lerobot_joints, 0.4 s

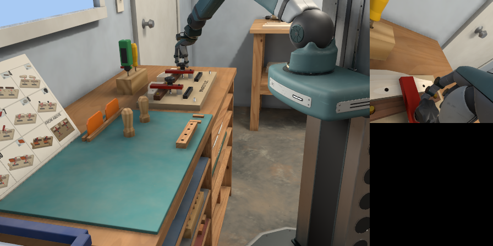R joints 77 56 69 16 2, 249 -713 890, 1 -1 -100, 20 -98 1, 14, tips 3 26 125, 28 66 126, 6 44 70. Torso joints 637. Base. Camera 671 857 1284, -24 -89 -39, -96 27 -3
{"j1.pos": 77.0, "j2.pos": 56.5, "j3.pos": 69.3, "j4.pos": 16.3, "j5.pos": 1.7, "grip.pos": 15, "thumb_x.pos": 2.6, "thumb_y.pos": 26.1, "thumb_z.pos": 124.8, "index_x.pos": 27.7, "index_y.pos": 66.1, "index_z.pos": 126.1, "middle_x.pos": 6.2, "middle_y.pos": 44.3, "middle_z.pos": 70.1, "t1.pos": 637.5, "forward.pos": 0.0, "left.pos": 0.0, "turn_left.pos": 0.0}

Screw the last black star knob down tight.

{"j1.pos": 77.0, "j2.pos": 56.4, "j3.pos": 69.3, "j4.pos": 16.4, "j5.pos": 1.7, "grip.pos": 15, "thumb_x.pos": 5.0, "thumb_y.pos": 23.4, "thumb_z.pos": 124.0, "index_x.pos": 25.2, "index_y.pos": 70.5, "index_z.pos": 125.5, "middle_x.pos": 6.1, "middle_y.pos": 44.3, "middle_z.pos": 69.3, "t1.pos": 637.5, "forward.pos": 0.1, "left.pos": 0.1, "turn_left.pos": 0.0}
